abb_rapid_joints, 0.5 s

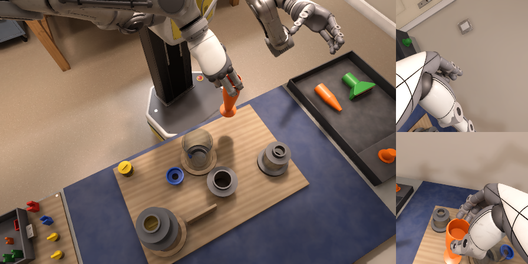R joints -28 133 53 115 -81 56 -89, 521 -212 1112, 18 38 -91, 90 -44 -1, 40, tips 14 22 134, 26 78 135, 6 79 135, -11 47 60. L joints 43 14 -26 138 -1 -83 132, 592 28 1152, 50 -86 11, -86 -49 16, 104, tips 9 10 133, 25 -112 135, 6 -113 135, -11 -113 131. Torso joints 586. Camera 787 -549 1626, -36 29 -88, 67 74 -3
T_ROB_R: MoveAbsJ [-28.4,133.2,53.1,114.8,-81.3,56.3,-88.9], vmax, fine, tool0;
T_ROB_R: g_MoveTo 40.2;
T_ROB_R: Set_thumb [13.9,22.2,134.0];
T_ROB_R: Set_index [25.5,78.3,135.1];
T_ROB_R: Set_middle [6.1,78.9,135.3];
T_ROB_R: Set_ring [-10.8,47.0,60.1];
T_ROB_L: MoveAbsJ [43.2,14.0,-25.8,138.1,-0.9,-82.8,131.9], vmax, fine, tool0;
T_ROB_L: g_MoveTo 103.7;
T_ROB_L: Set_thumb [8.8,9.9,133.1];
T_ROB_L: Set_index [24.9,-112.4,134.9];
T_ROB_L: Set_middle [6.5,-112.6,135.3];
T_ROB_L: Set_ring [-11.3,-113.2,131.3];
Set_torso [585.7];

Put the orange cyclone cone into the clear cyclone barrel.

T_ROB_R: MoveAbsJ [-23.3,124.6,50.3,110.7,-87.2,73.1,-84.4], vmax, fine, tool0;
T_ROB_R: g_MoveTo 25.6;
T_ROB_R: Set_thumb [14.9,39.2,130.1];
T_ROB_R: Set_index [24.2,69.3,133.2];
T_ROB_R: Set_middle [6.1,70.7,133.1];
T_ROB_R: Set_ring [-10.8,47.1,60.2];
T_ROB_L: MoveAbsJ [43.2,14.0,-25.7,138.1,-0.8,-82.9,131.9], vmax, fine, tool0;
